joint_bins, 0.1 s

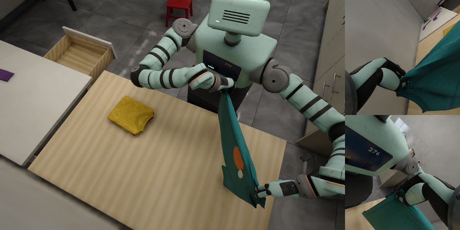R joints 95 25 -42 109 147 -91 -1, 266 94 325, -15 15 -98, -70 68 22, 0, tips 15 37 102, 18 49 105, 7 47 104. L joints 45 86 -4 94 136 -81 -2, 535 363 325, 20 -21 -96, -68 67 -29, 0, tips 15 -36 102, 18 -49 105, 2 -46 104. Torso joints 180. Base. Camera 739 179 995, -36 -27 -89, -57 82 -2

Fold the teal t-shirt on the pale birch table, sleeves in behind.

125 131 127 130 128 126 126 0 128 128 128 128 128 128 128 128 128 140 125 116 126 123 123 134 0 128 128 128 128 128 128 128 128 128 128 128 128 128
